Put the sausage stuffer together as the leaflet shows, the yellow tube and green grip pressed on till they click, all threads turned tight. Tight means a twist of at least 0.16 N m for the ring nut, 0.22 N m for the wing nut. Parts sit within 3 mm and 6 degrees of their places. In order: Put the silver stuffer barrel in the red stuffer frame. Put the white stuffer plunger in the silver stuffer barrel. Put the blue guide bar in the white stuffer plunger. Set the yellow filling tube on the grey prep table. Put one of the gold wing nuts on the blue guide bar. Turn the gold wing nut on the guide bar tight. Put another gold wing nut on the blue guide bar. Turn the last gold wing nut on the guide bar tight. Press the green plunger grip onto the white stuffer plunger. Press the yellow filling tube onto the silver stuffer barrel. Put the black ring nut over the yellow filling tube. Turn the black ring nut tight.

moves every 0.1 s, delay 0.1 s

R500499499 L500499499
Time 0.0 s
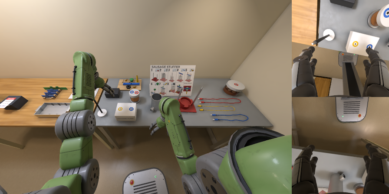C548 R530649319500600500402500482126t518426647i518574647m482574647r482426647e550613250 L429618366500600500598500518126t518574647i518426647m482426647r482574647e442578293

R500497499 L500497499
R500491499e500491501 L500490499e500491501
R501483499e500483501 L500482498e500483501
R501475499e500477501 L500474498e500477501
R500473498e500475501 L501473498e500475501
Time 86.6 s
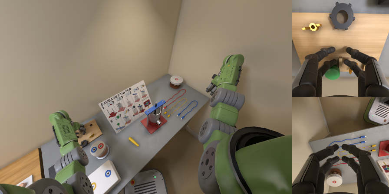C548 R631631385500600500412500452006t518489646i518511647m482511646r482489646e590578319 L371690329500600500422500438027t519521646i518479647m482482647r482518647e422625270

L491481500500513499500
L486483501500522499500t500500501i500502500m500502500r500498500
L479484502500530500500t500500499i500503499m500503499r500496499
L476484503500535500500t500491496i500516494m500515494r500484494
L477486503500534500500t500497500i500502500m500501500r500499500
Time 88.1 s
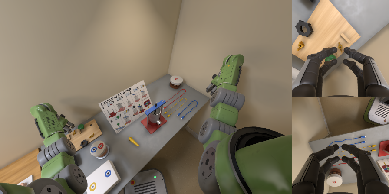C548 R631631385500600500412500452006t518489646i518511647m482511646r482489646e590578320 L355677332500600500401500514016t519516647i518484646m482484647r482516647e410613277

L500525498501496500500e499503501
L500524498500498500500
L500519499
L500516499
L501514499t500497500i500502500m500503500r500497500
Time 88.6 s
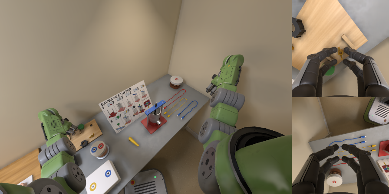C548 R631631385500600500412500452006t518489646i518511647m482511646r482489646e590578319 L356690331501600500400501510016t519516647i518484646m482484647r482516647e410614277

L500507499t500495500i500505500m500505500r500494500
Lt500495500m500505500
Lt500495500i500505500m500505500r500494500
Lt500495500i500505500m500505500r500494500
Lt500495500i500505500m500505500r500494500
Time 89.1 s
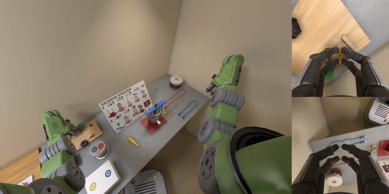C548 R631631385500600500412500452006t518489646i518511647m482511646r482489646e590578319 L356692332500600500400500510004t519509647i518489647m482490647r482510647e409615278

Lt500498500i500502500m500501500r500498500
Lt500495497i500508496m500508496r500492496
Lt500490495i500515493m500516492r500484492
Lt500487493i500520490m500521489r500479489
Li500519490r500480489
L500498498
L500491498
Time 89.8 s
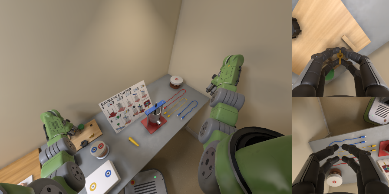C548 R631631385500600500412500452006t518489646i518511647m482511646r482489646e590578319 L356692331500600500400500510000t519507646i518492646m482492646r482507647e409615278

L501481498
L505472497500499500500
L511467494501498500500
L522464488501496501500
L533463483501494501500
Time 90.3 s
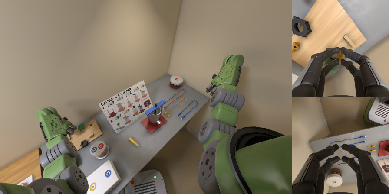C548 R631631385500600500412500452006t518489646i518511647m482511646r482489646e590578319 L358682330500600501400500508000t519507646i518492646m482492646r482506647e413615275

L541466483502494500500
L544469487502494500500
L549471495501493500500
L554471504500493500500
L557472512500494499500
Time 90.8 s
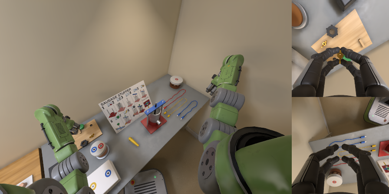C548 R630631385500600500412500452006t518489646i518511647m482511646r482489646e590578320 L379664324497600505400497497000t519507646i518492646m482492646r482506647e429619264

L558473517500494499500
L558474520500494500500
L558475522500494500500
L557476523500495499500
L557476524500495499500
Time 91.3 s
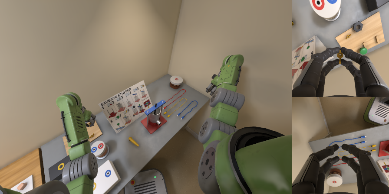C548 R630631385500600500412500452006t518489646i518511647m482511646r482489646e590578320 L409650333495600505401496486000t519507646i518492646m482492646r482506647e440615263

L556477525500495500500
L556477526500495500500
L556477527500495499500
L556477527500495499500
L556478527500495500500
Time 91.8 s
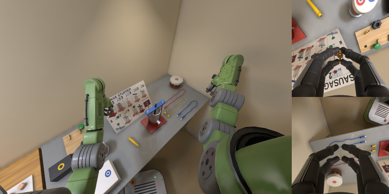C548 R630631385500600500412500452006t518489646i518511647m482511646r482489646e590578320 L440638347494600504403496476000t519507646i518492646m482492646r482506647e448606274

L556479527500496500500
L557480525501495499500
L558481524501495499500
L559484523501495499500
L560486522501494499500
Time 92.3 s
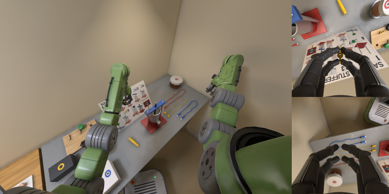C548 R630631385500600500412500452006t518489646i518511647m482511646r482489646e590578319 L471627361494600503406495468000t519507646i518492646m482492646r482506647e461594289

L561489519501494498500
L562491516501494498500
L562496513500493498500
L563501509500493497500
L560507503501493496500
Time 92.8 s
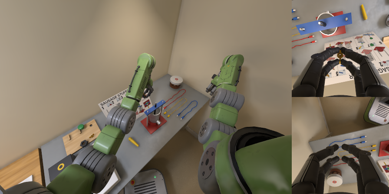C548 R630631385500600500412500452006t518489646i518511647m482511646r482489646e589578319 L504623372494600501410495457000t519507646i518492646m482492646r482506647e479587303

L554511498501494496500
L543514494500494496500
L534515492500495496500
L523513492501497497500
L513509493501498497500
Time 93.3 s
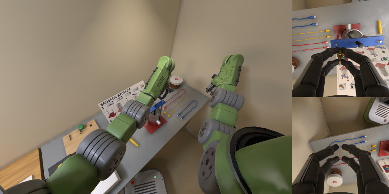C548 R630631385500600500412500452006t518489646i518511647m482511646r482489646e589578319 L531629371499600499415499447000t519507646i518492646m482492646r482506647e492582306

L505505495
L500502497
hold
hold
hold
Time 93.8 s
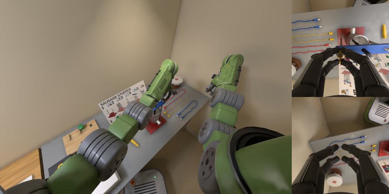C548 R630631385500600500412500452006t518489646i518511647m482511646r482489646e589578319 L536631370501600500416501445000t519507646i518492646m482492646r482506647e494583305

hold
L497499497
L496498496
L496498496
hold
hold
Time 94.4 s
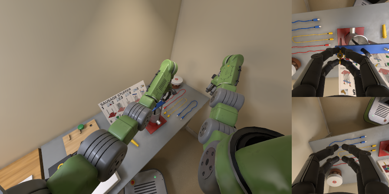C548 R630631385500600500412500452006t518489646i518511647m482511646r482489646e589578319 L535631370502600500416501445000t519507646i518492646m482492646r482506647e494584305

hold
L498499497
L497500497499499500500
L497502497
L498504497
L498505497
L498504497
